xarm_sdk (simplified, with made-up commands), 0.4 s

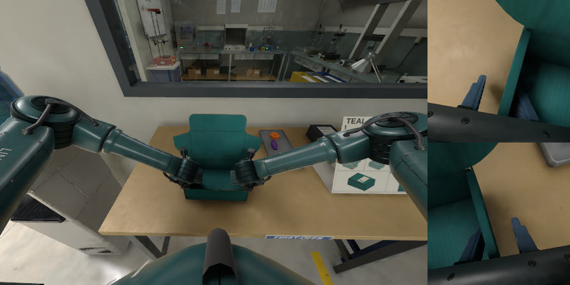R 467 -125 25, 48 -20 -85, -11 -98 17, 43. L 471 128 25, 49 20 -85, 9 -98 -17, 43. Base. Head 2 40. Camera 110 2 524, 77 2 -64, 3 -100 0
right.set_servo_cartesian([466.8, -124.7, 24.7, 168.8, -29.6, -0.8])
right.set_gripper_position(335)
left.set_servo_cartesian([471.0, 127.8, 25.0, -168.4, -30.1, -0.3])
left.set_gripper_position(332)
base.move(0.0, 0.0, 0.0)
head.move(1.6, 40.0)

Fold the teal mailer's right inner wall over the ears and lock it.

right.set_servo_cartesian([469.3, -117.6, 32.7, 173.8, -30.9, -1.0])
right.set_gripper_position(312)
left.set_servo_cartesian([474.8, 122.2, 33.0, -172.8, -31.1, -0.3])
left.set_gripper_position(309)
base.move(0.1, -0.1, 0.0)
head.move(1.6, 39.9)
